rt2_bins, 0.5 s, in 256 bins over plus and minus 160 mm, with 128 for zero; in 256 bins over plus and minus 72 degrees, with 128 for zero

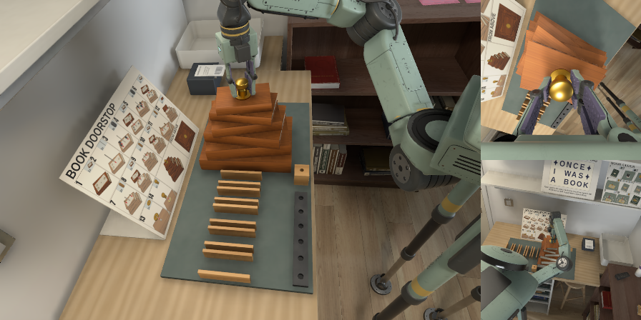R 682 59 1111, 0 0 -100, -54 -84 0, 33. Base. Camera 267 550 1570, 45 -48 -76, -80 -59 -10

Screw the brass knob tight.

0 128 128 128 128 128 128 123 128 128 128
